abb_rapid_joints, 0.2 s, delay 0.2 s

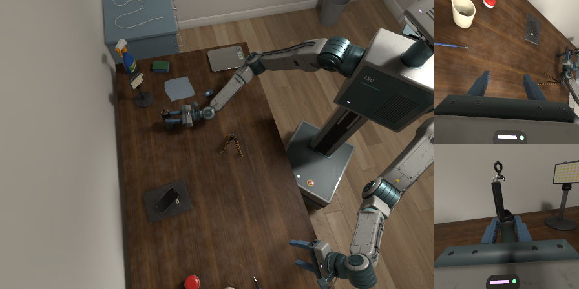R joints -8 51 75 -57 -42 -63, 519 -810 103, 64 -77 0, -77 -64 -1, 32. L joints 63 -11 56 33 -101 -9, 787 -18 307, 12 -64 -76, -53 -69 49, 66. Torso joints 727. Camera 951 -227 1264, -35 -23 -91, -54 84 -1
T_ROB_R: MoveAbsJ [-8.0,51.5,75.1,-56.9,-41.6,-62.8], vmax, fine, tool0;
T_ROB_R: g_MoveTo 32.4;
T_ROB_L: MoveAbsJ [62.7,-11.3,55.9,33.2,-101.1,-8.8], vmax, fine, tool0;
T_ROB_L: g_MoveTo 66.2;
Set_torso [727.1];

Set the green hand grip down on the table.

T_ROB_R: MoveAbsJ [-7.9,51.5,75.2,-55.9,-41.3,-63.5], vmax, fine, tool0;
T_ROB_R: g_MoveTo 65.4;
T_ROB_L: MoveAbsJ [62.8,-11.3,55.9,33.2,-101.1,-8.8], vmax, fine, tool0;
